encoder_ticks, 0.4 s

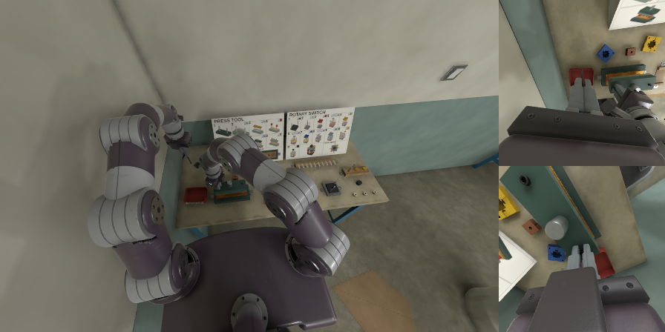R joints -38 47 31 66 0 36 150, 431 96 127, -1 0 -100, -92 39 1, 9. L joints 4 30 32 62 0 55 159, 544 220 278, 1 0 -100, -31 -95 -1, 4. Torso joints 862. Camera 15 -8 887, 56 -8 -82, -14 -99 0
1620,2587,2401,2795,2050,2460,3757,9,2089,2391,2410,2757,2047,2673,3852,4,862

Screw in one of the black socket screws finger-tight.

1621,2589,2399,2794,2053,2462,3950,19,2089,2391,2410,2757,2047,2673,3853,0,862
